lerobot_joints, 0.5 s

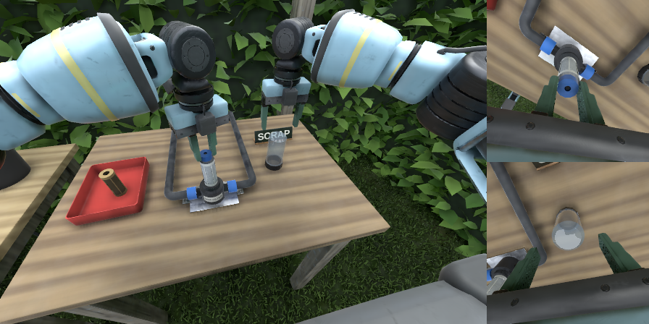R joints 132 29 -96 67 100 -96 -138, 623 -218 170, 0 -1 -100, -7 -100 1, 85. L joints 130 9 -88 77 100 -97 -90, 532 4 176, 0 1 -100, 36 -93 -1, 28. Torso joints 384. Base. Camera 202 -17 451, 70 -15 -69, -21 -98 0
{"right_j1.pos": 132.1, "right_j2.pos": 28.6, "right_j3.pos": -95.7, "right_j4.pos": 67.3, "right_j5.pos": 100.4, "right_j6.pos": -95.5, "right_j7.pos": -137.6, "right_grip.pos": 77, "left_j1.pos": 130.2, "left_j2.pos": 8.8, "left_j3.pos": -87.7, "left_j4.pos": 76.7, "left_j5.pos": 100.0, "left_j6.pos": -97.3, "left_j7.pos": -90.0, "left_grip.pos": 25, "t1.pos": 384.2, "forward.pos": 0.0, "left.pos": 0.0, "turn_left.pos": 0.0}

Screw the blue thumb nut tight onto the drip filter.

{"right_j1.pos": 132.1, "right_j2.pos": 28.6, "right_j3.pos": -95.7, "right_j4.pos": 67.3, "right_j5.pos": 100.3, "right_j6.pos": -95.5, "right_j7.pos": -137.7, "right_grip.pos": 77, "left_j1.pos": 128.0, "left_j2.pos": 8.8, "left_j3.pos": -84.6, "left_j4.pos": 76.9, "left_j5.pos": 97.6, "left_j6.pos": -98.9, "left_j7.pos": -152.0, "left_grip.pos": 0, "t1.pos": 384.5, "forward.pos": -0.1, "left.pos": 0.0, "turn_left.pos": 0.0}
